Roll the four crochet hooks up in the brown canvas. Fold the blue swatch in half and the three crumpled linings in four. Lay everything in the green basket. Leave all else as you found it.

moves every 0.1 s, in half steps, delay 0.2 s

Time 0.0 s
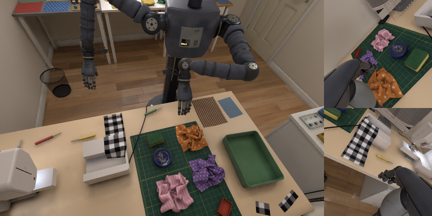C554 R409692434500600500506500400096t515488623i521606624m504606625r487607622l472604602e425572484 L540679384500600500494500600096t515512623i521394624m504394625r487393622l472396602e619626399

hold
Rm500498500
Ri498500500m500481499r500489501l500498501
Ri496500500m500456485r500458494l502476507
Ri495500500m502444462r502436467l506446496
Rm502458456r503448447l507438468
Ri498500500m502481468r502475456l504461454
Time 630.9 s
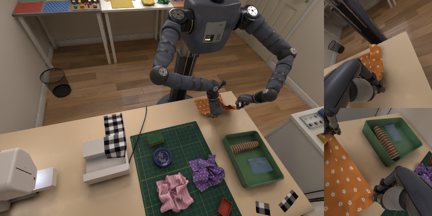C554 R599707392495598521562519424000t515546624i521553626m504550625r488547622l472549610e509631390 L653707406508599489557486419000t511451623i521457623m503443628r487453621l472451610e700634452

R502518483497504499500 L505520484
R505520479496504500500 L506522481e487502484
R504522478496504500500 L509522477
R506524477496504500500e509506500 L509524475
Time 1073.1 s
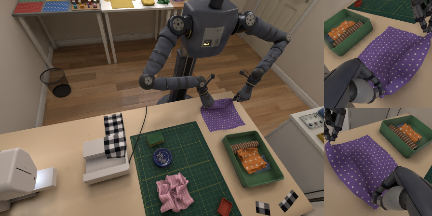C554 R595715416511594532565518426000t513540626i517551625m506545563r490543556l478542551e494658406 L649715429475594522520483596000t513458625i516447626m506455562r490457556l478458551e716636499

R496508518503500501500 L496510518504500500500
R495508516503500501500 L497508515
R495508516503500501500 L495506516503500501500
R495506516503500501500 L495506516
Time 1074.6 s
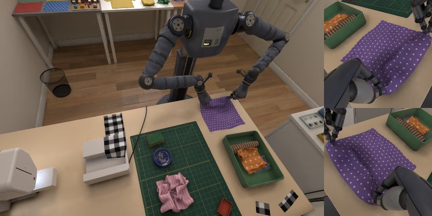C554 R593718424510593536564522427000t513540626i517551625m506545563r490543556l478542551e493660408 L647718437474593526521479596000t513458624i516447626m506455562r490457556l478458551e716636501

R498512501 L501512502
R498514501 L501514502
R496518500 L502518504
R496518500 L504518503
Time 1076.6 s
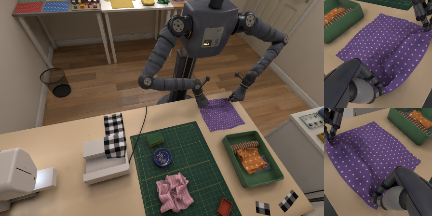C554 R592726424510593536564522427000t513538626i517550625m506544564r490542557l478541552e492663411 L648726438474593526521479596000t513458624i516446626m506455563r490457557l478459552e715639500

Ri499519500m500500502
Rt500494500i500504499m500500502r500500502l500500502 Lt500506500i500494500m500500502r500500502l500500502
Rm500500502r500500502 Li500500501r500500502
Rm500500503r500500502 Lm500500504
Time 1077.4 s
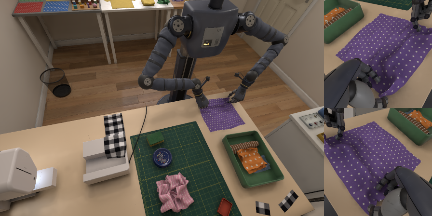C554 R592726424510593536564522427021t515522624i515572625m506544574r490541565l479540558e492663411 L648726438474593526521479596021t515478624i515429626m506457574r490460566l479460558e715639500

hold
L500498500
R500496500 L500490500
R500490500 L500480500
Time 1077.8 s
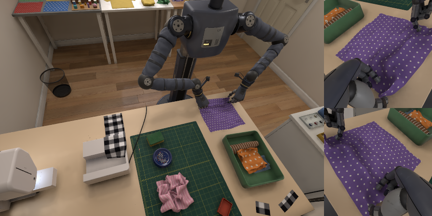C554 R592726424510593536564522427020t515522624i515572625m506544574r490540566l478539559e492663411 L648726438474593526521479596021t515478624i515429626m506457574r490460566l478461559e715639500

R498482501e498488492 L500468500
R498476501 L500460500
R499470498 L498460501497508499500
R500466500 L498466501495516498500
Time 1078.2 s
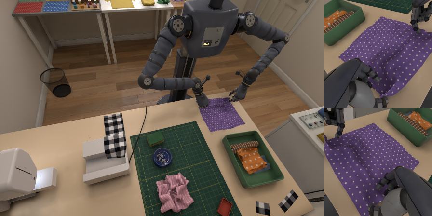C554 R592723424510593536564522427020t515522624i515572625m506544574r490540566l478539559e492662410 L648721438474593526521479596021t515478624i515429626m506457574r490460566l478461559e716637501

R502468499497496499500 L498474501493520499500
R502474499495492498500 L496478500493522499500
R500480496495490498500 L496482500493524499500
R501480493495490498500 L496482497492524497500
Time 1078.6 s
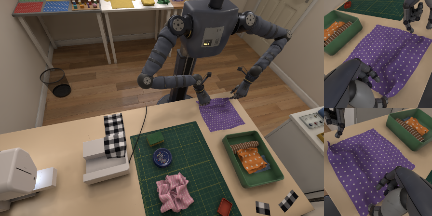C554 R592716424509593535567520428020t515523624i515572625m506544574r490540566l478539559e492659408 L647714438479595525533483593021t515478624i515429626m506457574r490460566l478461559e717632502

R502480490493488499500 L495484498492524497500
R502482487493488499500 L493486499493524499500
R503484485492488497500 L493488499493524499500
R504484482494488497500 L493488499491524500500
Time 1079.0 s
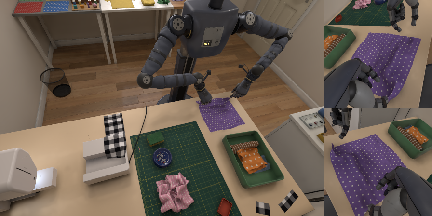C554 R592712422507595531573516433020t515523624i515572625m506544574r490540566l478539559e491656406 L646711438484596522549488586021t515478624i515429626m506457574r490460566l478461559e717631501

R505484479495488498500 L493488499493524499500
R506486477493488499500 L492490497492522497500
R505488475492488497500 L489492497492522497500
R504490473492490497500e500478487 L490494498493524499500
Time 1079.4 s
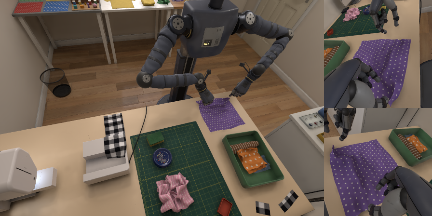C554 R593709417506596526579512439020t515523624i515572625m506544574r490540566l478539559e491652404 L645708438489598519564493577021t515478624i515429626m506457574r490460566l478461559e717630500

R505492470493490499500 L490494498493524499500
R507494469495488498500 L489496497493522499500
R506496472495490498500 L489498497493520499500
R503496476495492498500 L492498497493518499500
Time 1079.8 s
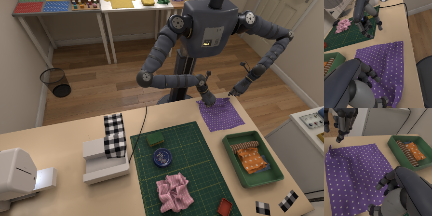C554 R594707411505597522584508446020t515523624i515572625m506544574r490540566l478539559e492648401 L643707437493599515576496565021t515478624i515429626m506457574r490460566l478461559e717631498

R502498483 L494498501496512500500
R501500488497496499500 L496500500497508499500
R502500495
hold
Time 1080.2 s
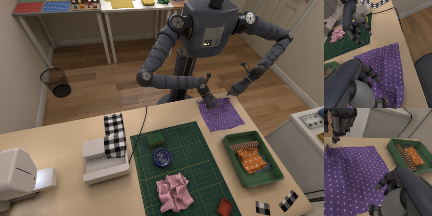C554 R595707407505598519586505449020t515523624i515572625m506544574r490540566l478539559e492646400 L641707437495599512582498557021t515478624i515429626m506457574r490460566l478461559e717632496

R500500500
hold
R500500500t500499500 Li500500499
R504500495500498500500 L498500501
R510500493498494501500 L494502501500502500500
R518500486497490499500 L489502501497506499500
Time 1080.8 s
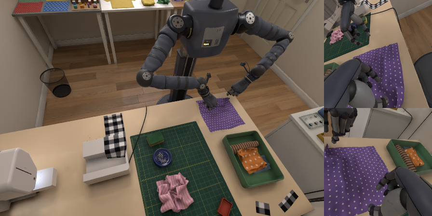C554 R595707406505598519586505450021t515522624i515572625m506544574r490540566l478539559e492646399 L641707437495599512582498557020t515478624i516429625m506457574r490460566l478461559e717632496

R524500481497486499500 L488504502497508499500
R528500476495482498500 L483506502497508499500
R532502474495480498500 L480508501497508499500
R534502474495478498500 L479508502495510498500
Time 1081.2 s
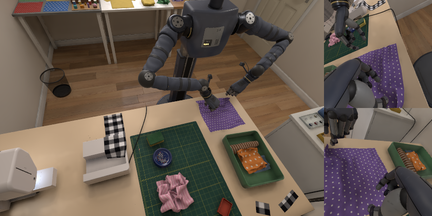C554 R598707403504598518590504456021t515522624i515572625m506544574r490540566l478539559e495645397 L640707437496599510584498554021t515478624i516429625m506457574r490460566l478461559e717633495

R534504475496478500500 L480508501495510498500
R533504476496480500500 L480510501496510500500
R531504477495480498500 L480512501497510499500
R530506480495480498500 L482512500497510499500
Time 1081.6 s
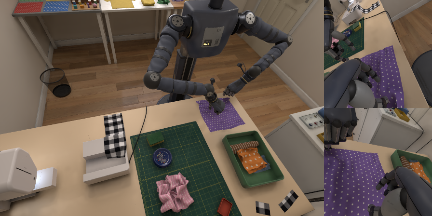C554 R606708397501599514596502472021t515522624i515572625m506544574r490540566l478539559e505642392 L635710437497600507588499547021t515478624i516429625m506457574r490460566l478461559e716637491

R531506482495478498500e539484484 L482512500495510498500
R531508482495478498500 L482512500495510498500
R531508482495480498500 L482514500497510499500
R530510484495480498500 L484514499497510499500
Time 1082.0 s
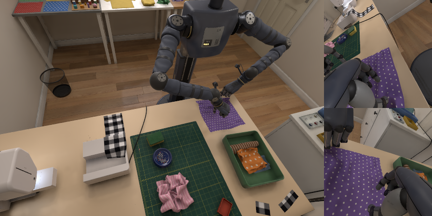C554 R613709393500599510599501488021t515522624i515572625m506544574r490540566l478539559e513639389 L631712437499600504592499540021t515478624i516429625m506457574r490460566l478461559e714640488

R528510485493478499500 L484514499496510500500e493510481
R528510485493478499500 L484514499495508498500e493510481
R529512487496480500500 L483516498495508498500
R528512490496480500500 L485516497497510499500
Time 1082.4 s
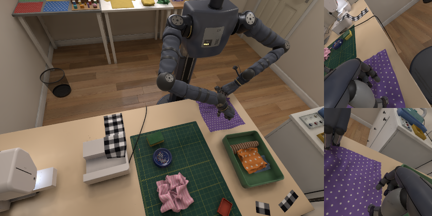C554 R619711389500600506600500504021t515522624i515572625m506544574r490540566l478539559e521639388 L627715437499600502594500533021t515478624i516429625m506457574r490460566l478461559e713643484

R527514491495478498500 L485516497497510499500
R526516489495478498500 L483518498
R527518491495482498500 L482522496
R528528492497488499500 L485522497
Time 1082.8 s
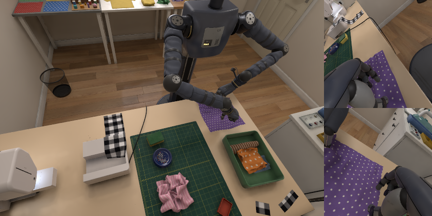C554 R625714386500600502598500519021t515522624i515572625m506544574r490540566l478539559e529642388 L624719436501600499596500527021t515478624i516429625m506457574r490460566l478461559e711646481

R529538494 L487522496
R524540494 L489520497
R519536497 L490518498
R511528499497500499500 L493512499
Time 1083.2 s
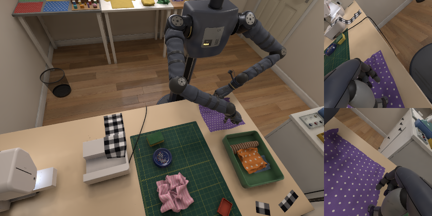C554 R631721384500600501596500527021t515522624i515572625m506544574r490540566l478539559e537648391 L621724435501600499596500527021t515478624i516429625m506457574r490460566l478461559e708650479

R506518499 L495508498
hold
R502502499500500500500
hold
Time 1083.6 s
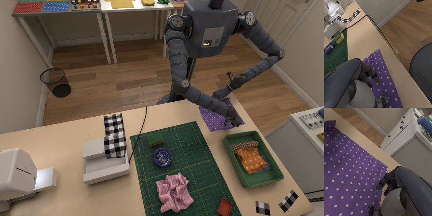C554 R634726384500600500596500527021t515522624i515572625m506544574r490540566l478539559e539650393 L619726435501600499596500527021t515478624i516429625m506457574r490460566l478461559e707652478

hold
R499502503 L500502500
R498510501 L500512500
R500516500 L500522500
